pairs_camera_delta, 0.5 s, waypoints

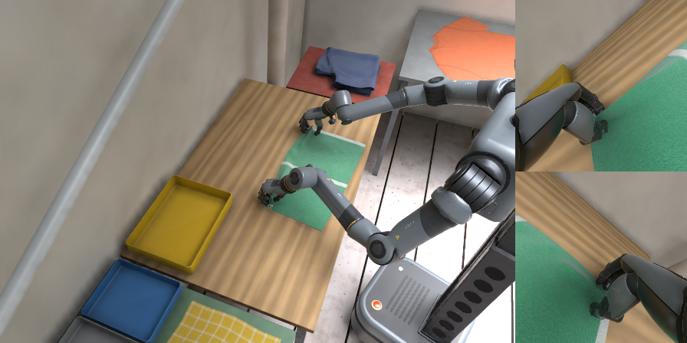R 231 -177 1771, -1 66 75, -91 -32 27, 35, tips 16 20 123, 26 72 125, 6 71 124, -14 68 121. L 59 103 1528, -1 66 75, 91 32 -27, 6, tips 18 -40 119, 25 -61 123, 6 -65 123, -14 -62 121. Base. Camera 1234, 0 -66 -75

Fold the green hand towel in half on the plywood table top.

R: position x=+8 y=+5 z=+1 rotation rx=-0.1 ry=+0.3 rz=-0.1 grip=-14 thumb thumb_x=+0 thumb_y=+6 thumb_z=+1 index index_x=-1 index_y=-10 index_z=+0 middle middle_x=+0 middle_y=-7 middle_z=+1 ring ring_x=+1 ring_y=-10 ring_z=+0 | L: position x=+8 y=+6 z=+1 rotation rx=-0.4 ry=+0.3 rz=-0.3 grip=-6 thumb thumb_x=+1 thumb_y=-13 thumb_z=-5 index index_x=-1 index_y=+12 index_z=-3 middle middle_x=+0 middle_y=+9 middle_z=-2 ring ring_x=+0 ring_y=+5 ring_z=+0 | base forward=+0 left=+0 turn_left=+0.0
